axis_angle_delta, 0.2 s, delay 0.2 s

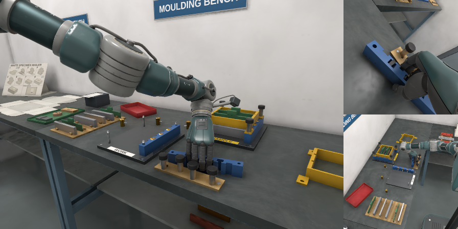R 460 -494 17, -1 -1 -100, -91 -41 1, 22, tips 15 31 125, 21 71 126, 4 66 126, -13 62 122, -28 61 109. Base. Camera -46 -713 347, 79 53 -30, 54 -84 -3

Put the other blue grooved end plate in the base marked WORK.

position: 0.0 0.0 0.0; rotation: -0.14 -0.96 -0.26 0.1; gripper: 0.2; thumb: 0.5 3.8 -1.9; index: -0.1 -2.4 -0.8; middle: 0.0 -1.3 -0.5; ring: 0.1 -0.6 -0.2; little: 0.1 0.3 0.0
base: 0.0 0.0 0.0
